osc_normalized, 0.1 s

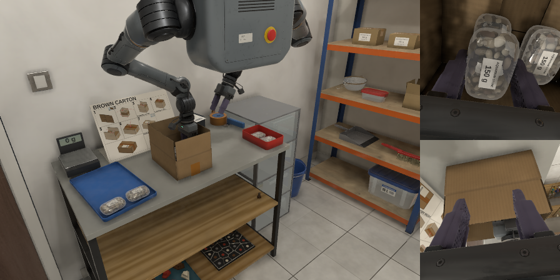R 337 -138 226, -4 53 -85, -100 -6 0, 57. L 293 54 99, -1 0 -100, 100 7 -1, 55. Base. Camera -770 594 714, 76 -47 -44, -54 -84 -3

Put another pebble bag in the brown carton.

[0.000, 0.000, 0.000, 0.000, 0.000, 0.000, -0.21, 0.001, 0.000, -0.080, 0.000, 0.000, 0.000, 0.14, 0.000, 0.000, 0.000]
